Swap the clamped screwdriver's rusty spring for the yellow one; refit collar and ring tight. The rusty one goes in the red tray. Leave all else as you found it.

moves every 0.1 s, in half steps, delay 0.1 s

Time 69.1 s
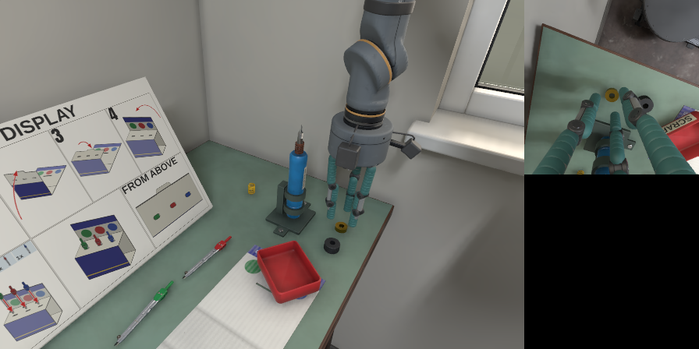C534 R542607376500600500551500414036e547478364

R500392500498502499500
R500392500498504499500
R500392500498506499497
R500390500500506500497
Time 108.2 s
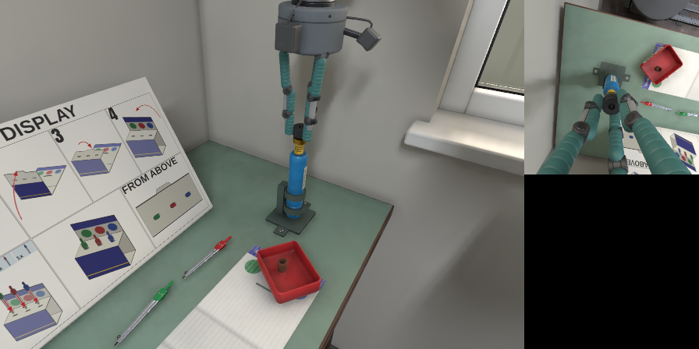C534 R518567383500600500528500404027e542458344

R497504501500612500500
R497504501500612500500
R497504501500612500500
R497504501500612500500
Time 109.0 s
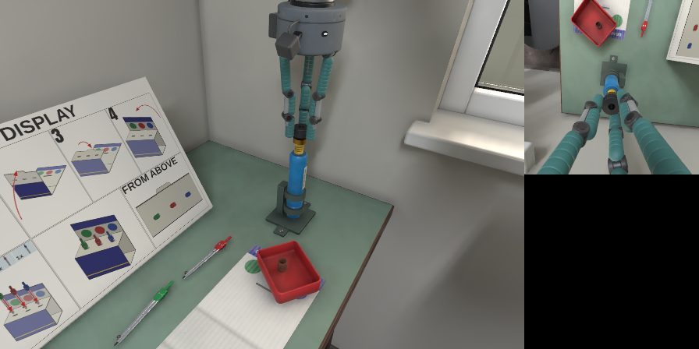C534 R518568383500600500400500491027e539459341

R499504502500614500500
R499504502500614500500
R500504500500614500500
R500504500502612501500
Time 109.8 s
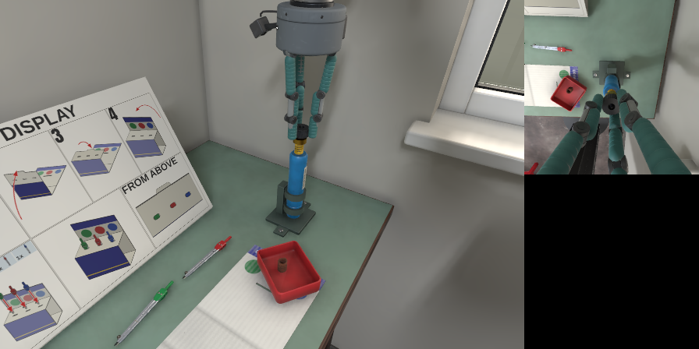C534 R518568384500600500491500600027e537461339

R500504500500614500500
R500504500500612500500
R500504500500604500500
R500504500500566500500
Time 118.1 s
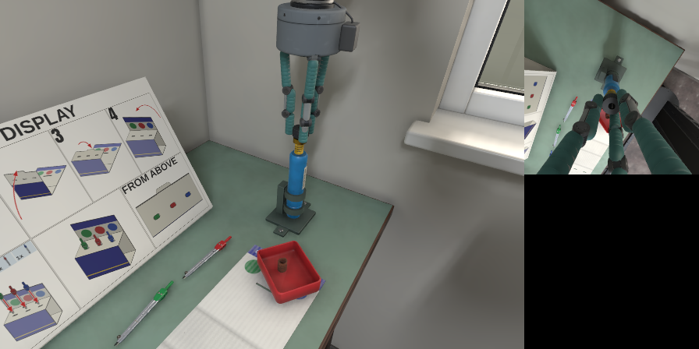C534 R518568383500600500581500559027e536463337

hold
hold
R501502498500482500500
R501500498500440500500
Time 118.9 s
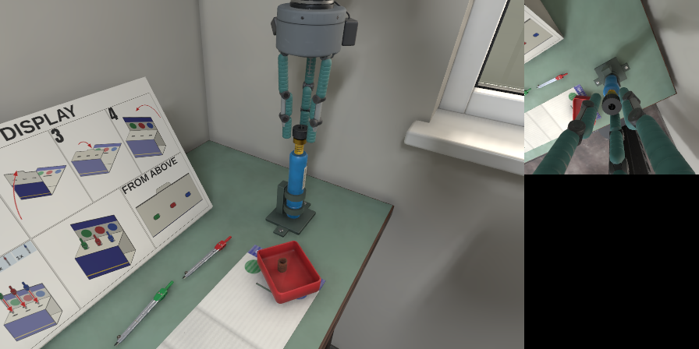C534 R518568384500600500512500599035e536462338

R500500500500390500500
R500500500500388500500
R500500500500388500500
R500500500500390500500
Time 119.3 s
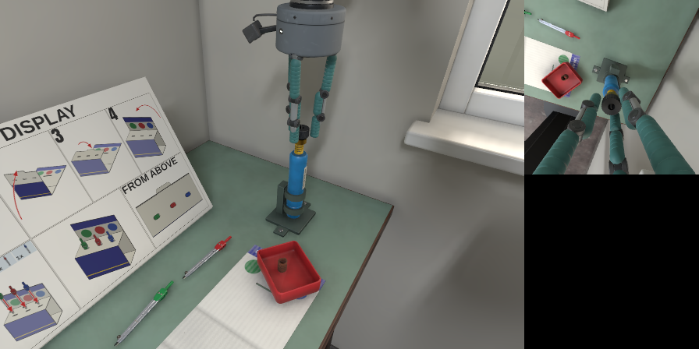C534 R518568384500600500434500575035e537460339

R500500500500390500500
R500500500500390500500
R500500500498388499500
R500500500498390499500
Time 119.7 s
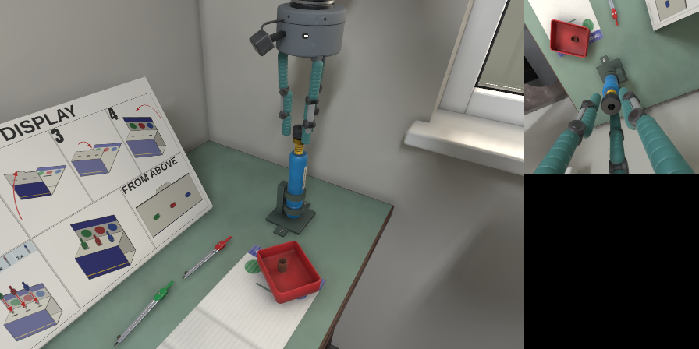C534 R518568384500600501401500513035e538459340

R500500500500390500500
R501500498500390500500
R500500500500390500500
R500500500498390499500
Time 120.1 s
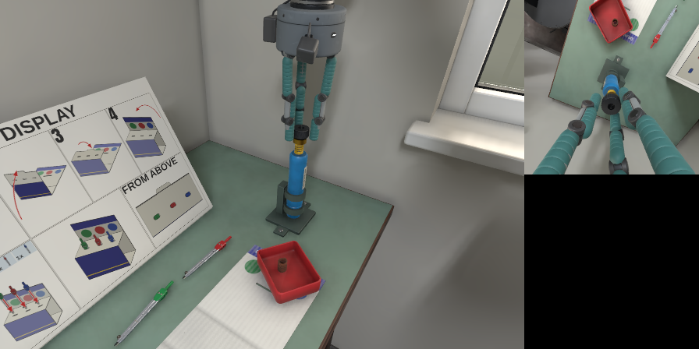C534 R518568383500600501424500435035e540458342

R500500500498388499500
R500500500500388500500
R500500500500390500500
R500500500500390500500
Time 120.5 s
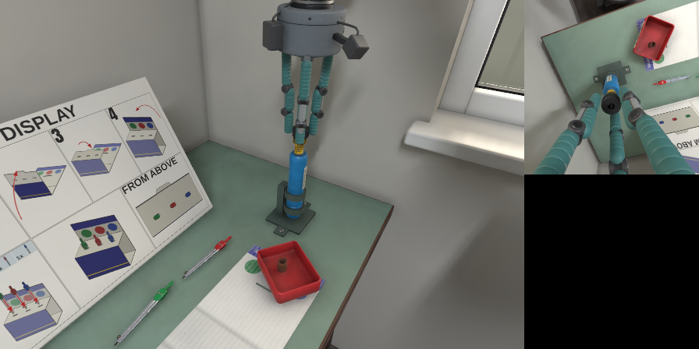C534 R518568383500600500497500400035e541458343

R500500500500390500500
R500500500498390499500
R500500500498406499500
R500500500500448500500
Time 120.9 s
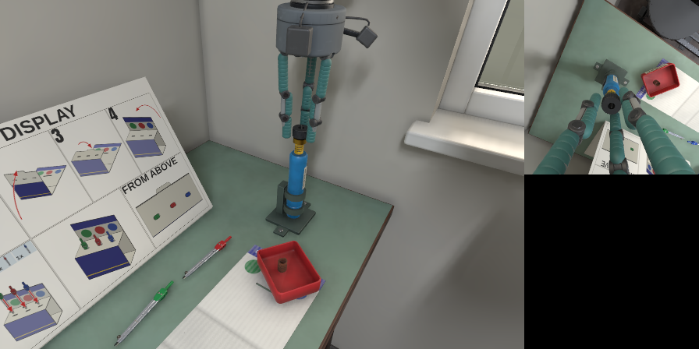C534 R518568384500600500571500429035e543458345

hold
hold
R500500500500500500483
hold
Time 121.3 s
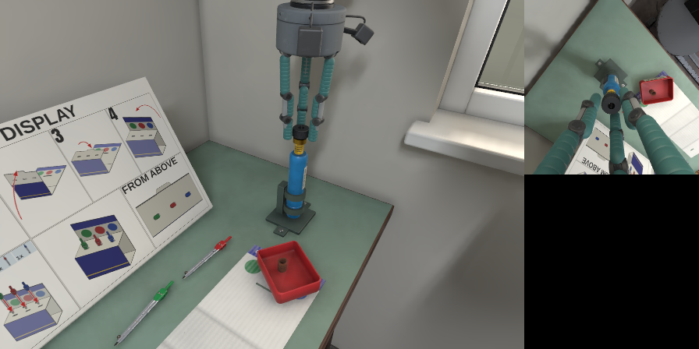C534 R518568383500600500580500440035e544458345

hold
hold
hold
hold
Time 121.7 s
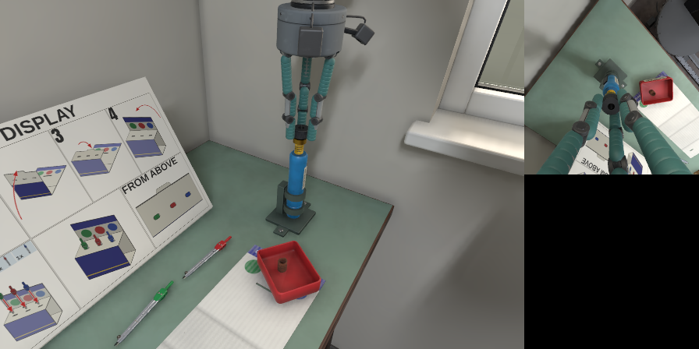C534 R518568383500600500580500440027e544458345

R499500502500518500500
R497500501500560500500
R497500501500596500500
R499500502500610500500
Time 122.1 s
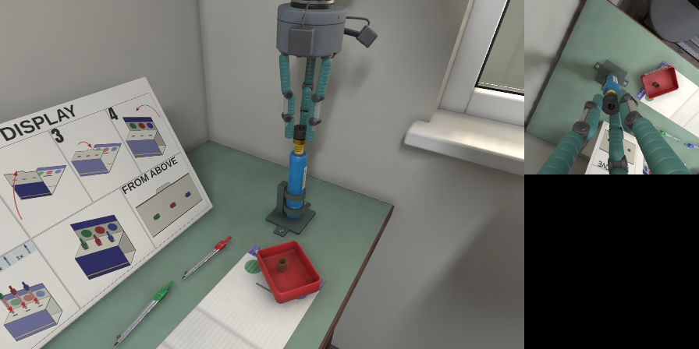C534 R518568383500600500560500420027e543458345

R499500502500612500500
R499500502500612500500
R499500502502612501500
R499500502502612501500
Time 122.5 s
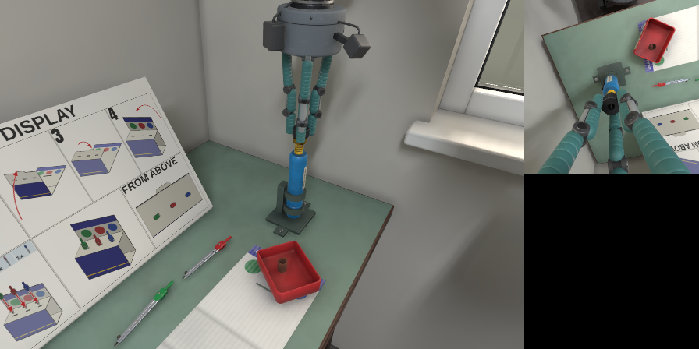C534 R518568383500600500480500402027e542458344

R499500502500612500500
R500500500502610501500
R500500500502610501500
R500500500500612500500
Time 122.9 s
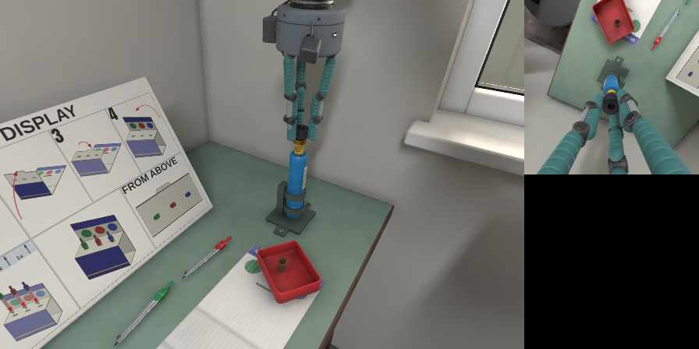C534 R518568384500600500414500449027e540458342

R500500500500612500500
R500500500502610501500
R500500500502610501500
R500500500500612500500
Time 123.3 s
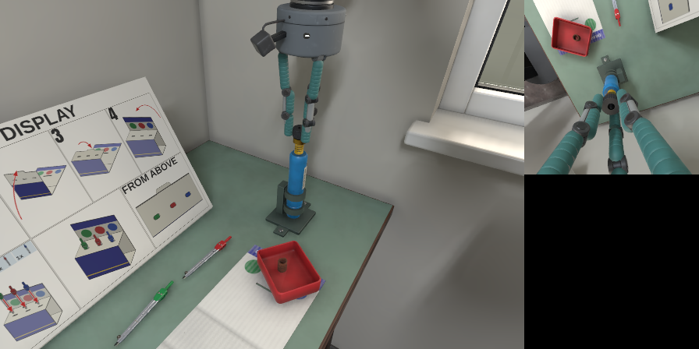C534 R518568384500600500404500529027e538459341

R500500500500612500500
R500500500502612501500
R500500500502610501500
R498500499500610500500
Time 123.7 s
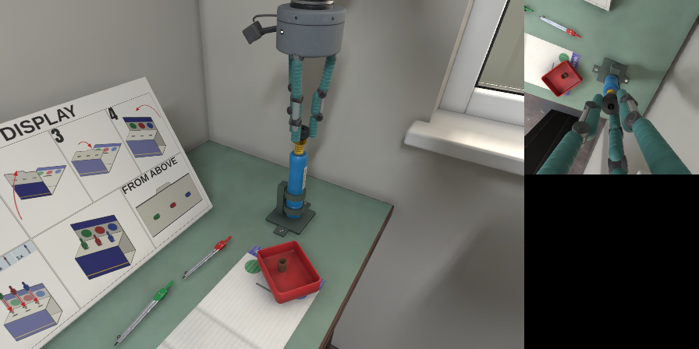C534 R518568384500600500458500591027e537461340

R498500499500612500500
R498500499502612501500
R498500499500610500500
R498500499500610500500
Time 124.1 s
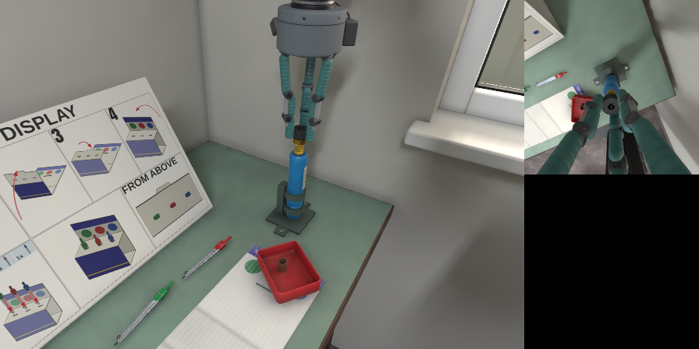C534 R518568384500600499549501587027e536463338

R498500499500594500500
R498500499500552500500
hold
hold
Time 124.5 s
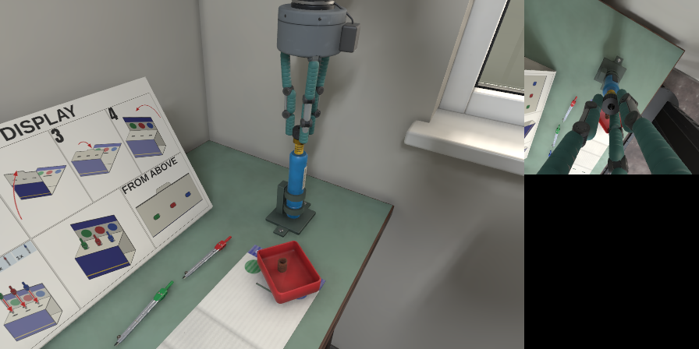C534 R518568384500600499581500559027e536463337

R498500499500500500510
R498500499500500500508
hold
hold
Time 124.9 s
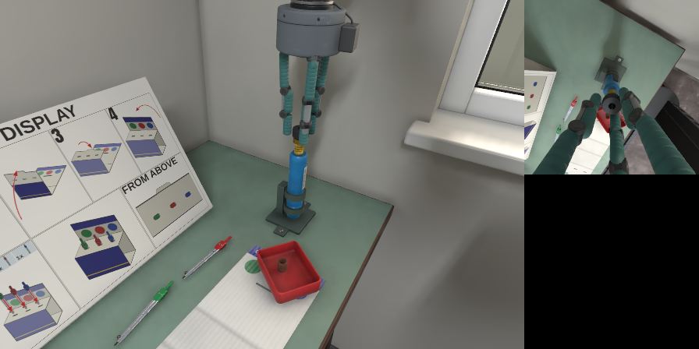C534 R518568383500600499581500559035e536463337

R501500503500496500500
R501500503500462500500
R500500500500418500500
R500500500500396500500
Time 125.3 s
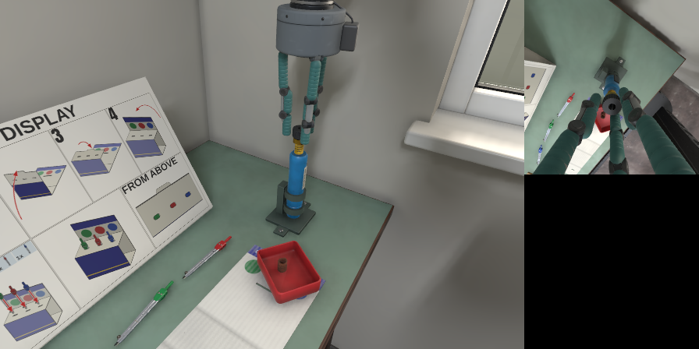C534 R518568384500600500560500580035e536463338

R501500498500390500500
R500500500500390500500
R500500500500388500500
R500500500500390500500
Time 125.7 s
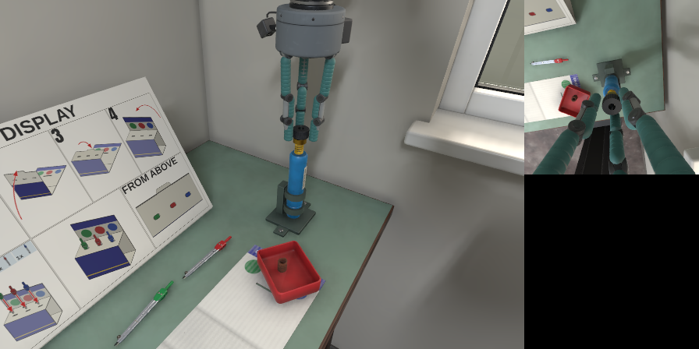C534 R518568384500600500491500600035e536462339

R500500500500390500500
R500500500500390500500
R500500500500388500500
R500500500500388500500
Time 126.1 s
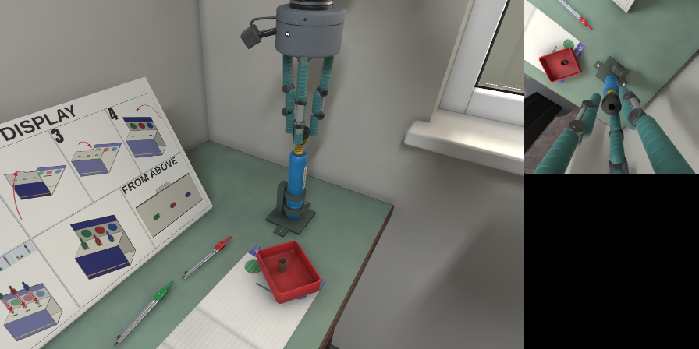C534 R518568383501600500421500561035e537460340

R500500500498390499500
R500500500498390499500
R500500500499390502500
R500500500499388502500
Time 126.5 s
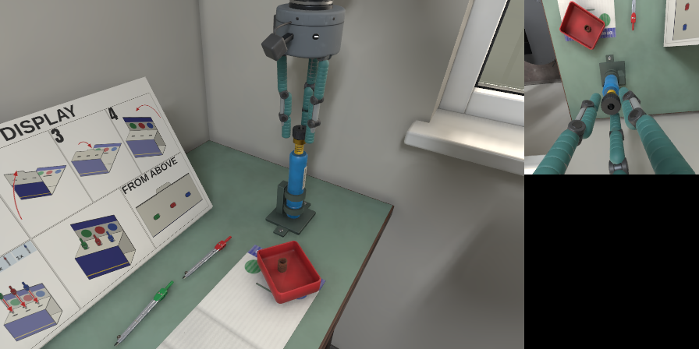C534 R518568384500600500402500482035e539459341

R502500501500388500500
R500500500500388500500
R500500500500390500500
R500500500500390500500
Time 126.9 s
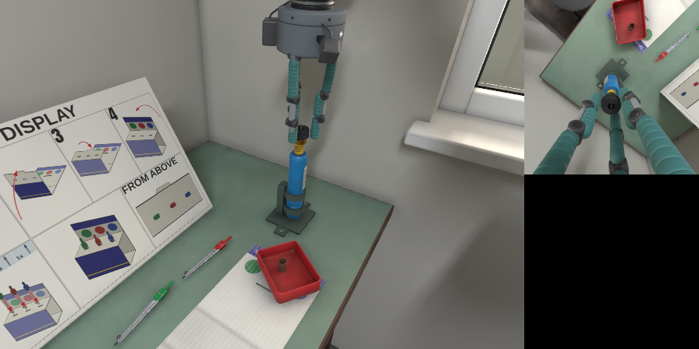C534 R518568384499600500448500415035e541458343

R500500500500390500500
R500500500500390500500
R500500500501388498500
R500500500501390498500
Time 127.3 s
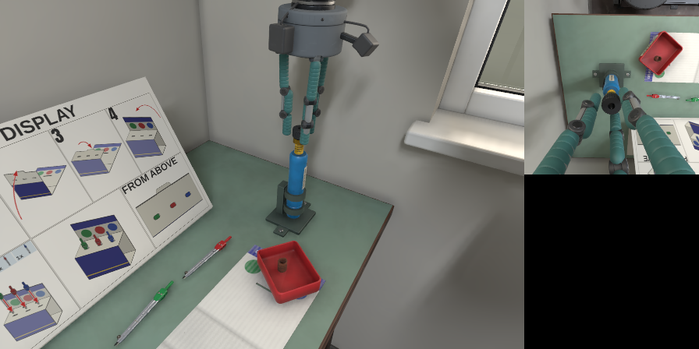C534 R518568384499600500528500404035e543458344

R500500500498392499500
R500500500498428499500
R500500500500472500500
hold
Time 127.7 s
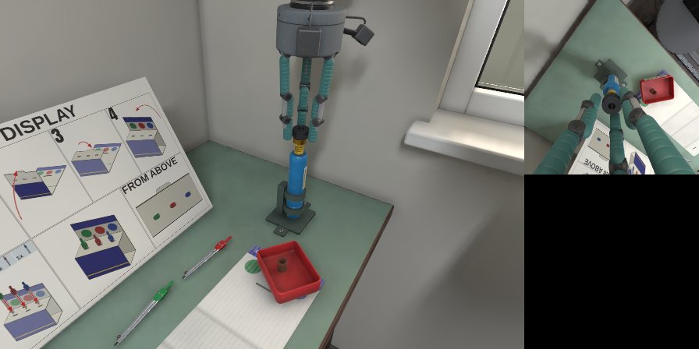C534 R518568384500600500580500440035e544458345

R500500500500500500483
hold
hold
hold
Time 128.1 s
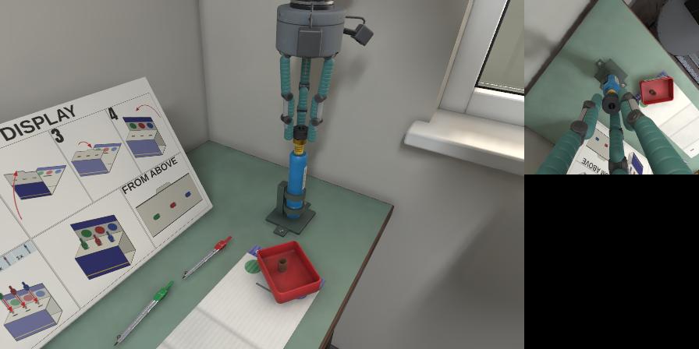C534 R518568384500600500580500440028e544458345

hold
hold
R498500499500504500500
R498500499500538500500
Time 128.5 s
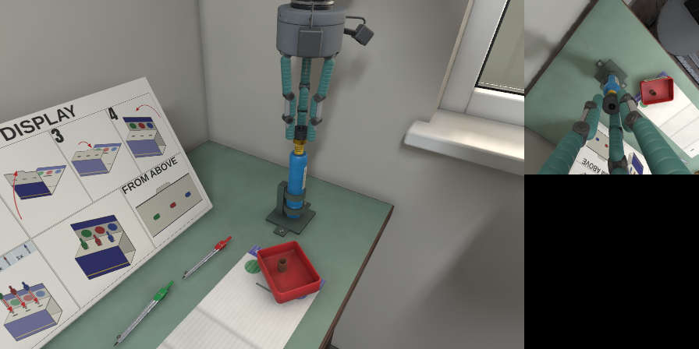C534 R518568384500600500580500440027e544458345

R498500499500582500500
R498500499500604500500
R498500499500610500500
R498500499500612500500
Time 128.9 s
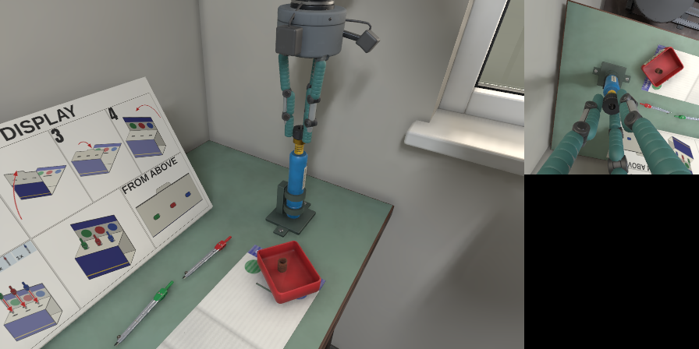C534 R518568384500600500532500405027e543458345

R498500499502612501500
R498500499502612501500
R498500499500610500500
R498500499500610500500
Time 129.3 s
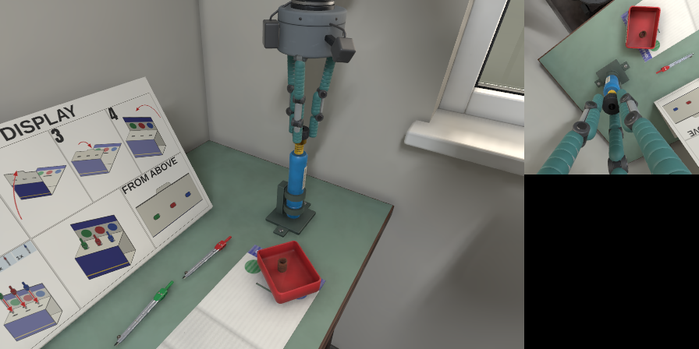C534 R518568384500600500451500413027e541458344

R497500501502612501500
R497500501502612501500
R497500501502610501500
R497500501502612501500
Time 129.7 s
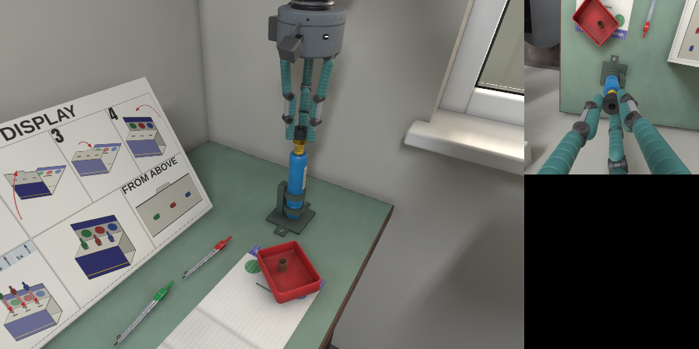C534 R518569383500600500402500478027e540459342

R497500501502612501500
R497500501502612501500
R499500502502610501500
R499500502500612500500
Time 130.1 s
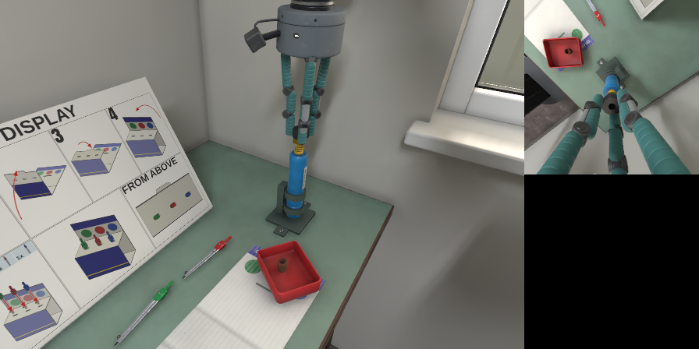C534 R518569383500600500418500558027e538460341

R499500502500612500500
R499500502500610500500
R499500502500612500500
R499500502500612500500
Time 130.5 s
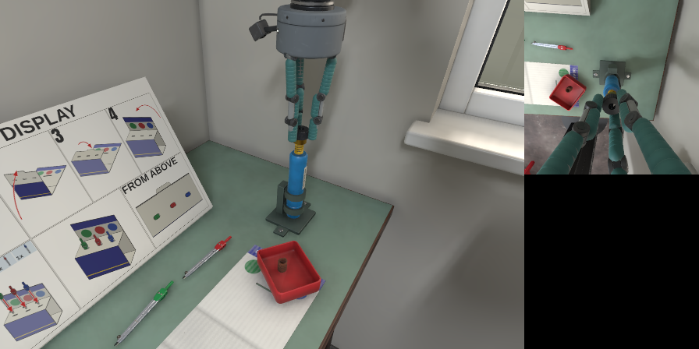C534 R518569383500600500487500599027e537461339

R500500500501612498500
R500500500500610500500
R500500500500608500500
R500500500500574500500
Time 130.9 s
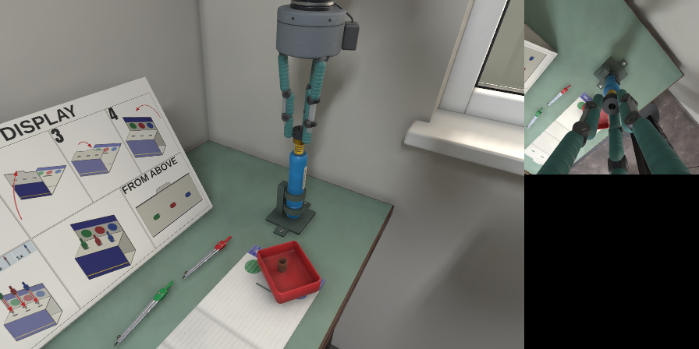C534 R518569384500600500565500576027e536463338

R500500500500530500500
hold
hold
R500500500500500500510
R500500500500500500508
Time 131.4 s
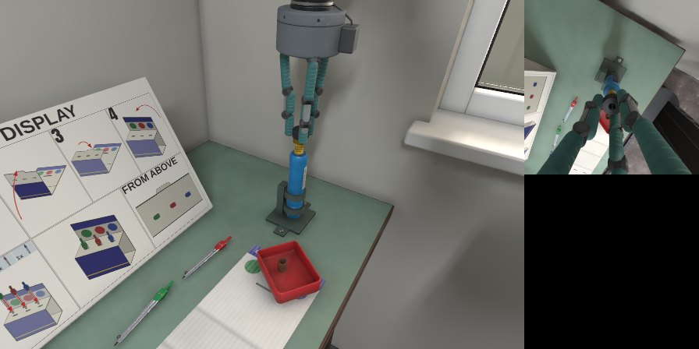C534 R518569384500600500581500559027e536463337

hold
hold
R500500500500482500500
R500500500500440500500
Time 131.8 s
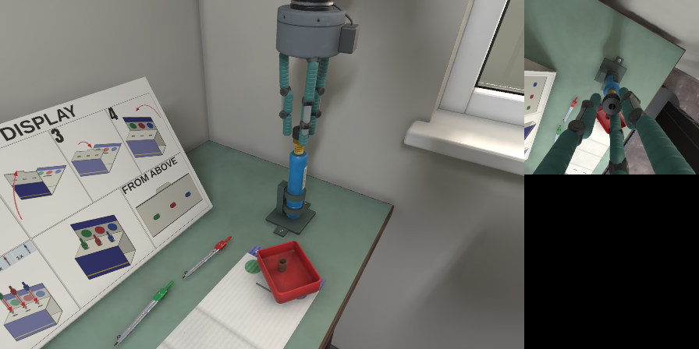C534 R518569384500600500581500559035e536463337

R500500500500404500500
R500500500500390500500
R500500500500390500500
R500500500500390500500
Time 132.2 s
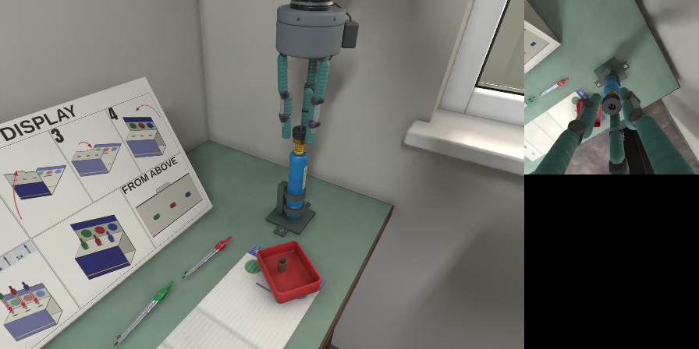C534 R518569384500600500533500595035e536462338

R500500500500388500500
R500500500500388500500
R500500500500390500500
R500500500500390500500
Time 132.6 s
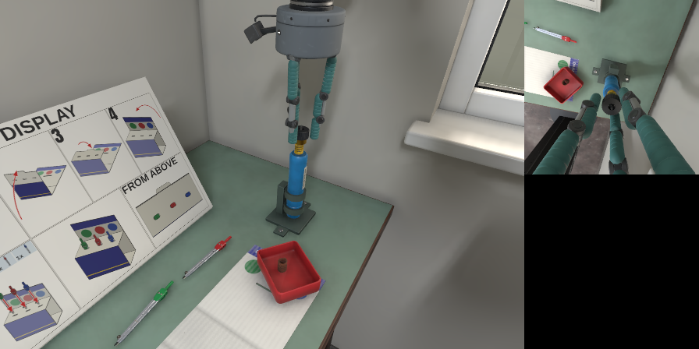C534 R518569384500600500443500582035e537460340

R500500500500390500500
R500500500500390500500
R500500500500390500500
R500500500498388499500
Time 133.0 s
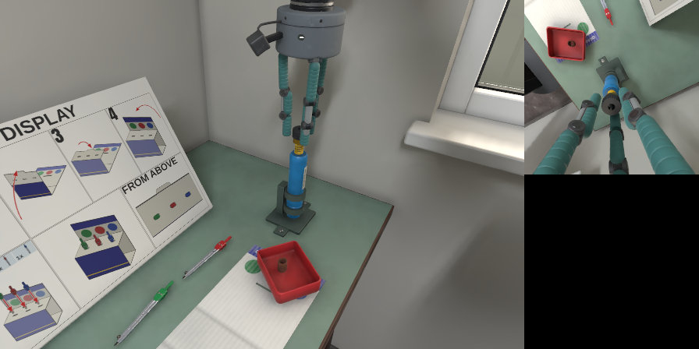C534 R518569384500600501401500513035e539459341

R500500500498388499500
R500500500500388500500
R500500500500388500500
R500500500500390500500
